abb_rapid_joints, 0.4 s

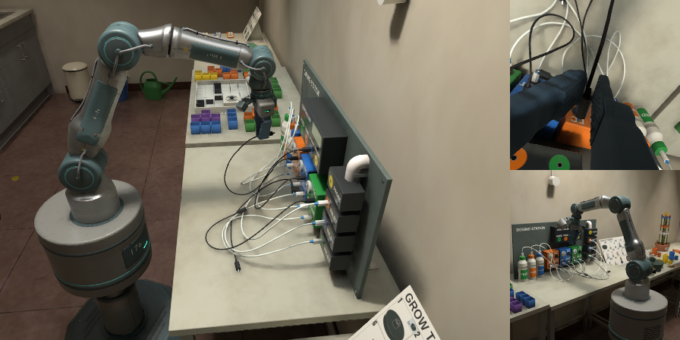R joints -25 21 84 8 73 -11, 528 271 271, -3 14 -99, -55 82 13, 11. Torso joints 85. Base. Camera 821 -759 849, -24 79 -56, 96 30 1
MoveAbsJ [-25.2,20.9,84.0,8.3,73.1,-10.9], vmax, fine, tool0;
g_MoveTo 11.2;
Set_torso [84.9];
Set_base [0.0,0.0,0.0];

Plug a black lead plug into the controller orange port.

MoveAbsJ [-22.2,27.4,72.0,5.1,75.5,-3.8], vmax, fine, tool0;
g_MoveTo 0.0;
